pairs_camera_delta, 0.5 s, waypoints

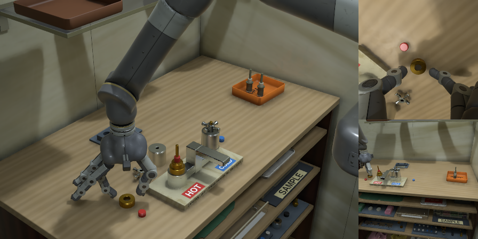R -135 178 1298, 0 86 51, -99 6 -10, 48, tips 0 -37 176, 30 125 157, 0 34 178, -30 123 158. Camera 860, 0 -86 -51

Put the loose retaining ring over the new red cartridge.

position x=+0 y=+21 z=+12 grip=-9 thumb thumb_x=+0 thumb_y=+5 thumb_z=+0 index index_x=+0 index_y=+0 index_z=+0 middle middle_x=+0 middle_y=-6 middle_z=+0 ring ring_x=+0 ring_y=+1 ring_z=-1
